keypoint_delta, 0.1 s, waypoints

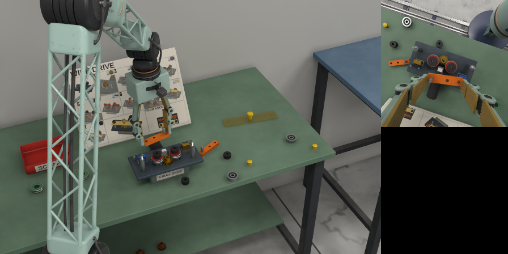R -165 1140 1443, 2 100 0, -85 2 -53, 91. Base. Camera 1298, -2 61 79, 100 4 0

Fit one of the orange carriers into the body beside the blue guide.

R468526494494502483496498517 B500500500
